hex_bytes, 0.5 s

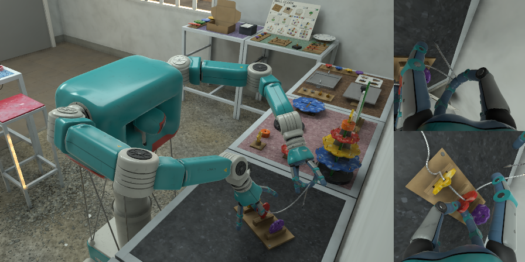R 217 760 753, 48 88 7, 46 -18 -87, 0, tips 0 -6 122, 75 0 122, 0 8 123, -83 0 119. L 372 685 783, 25 65 -72, 95 -2 31, 0, tips 0 4 112, 75 0 121, 0 -4 113, -75 0 122. Base. Camera 817, 2 53 85, 100 -3 0

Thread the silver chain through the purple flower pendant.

7D88498539B28078DFFFF800800800800800800800800800800800800800800800800800800FFF800800800800800800800800800800800800800800800
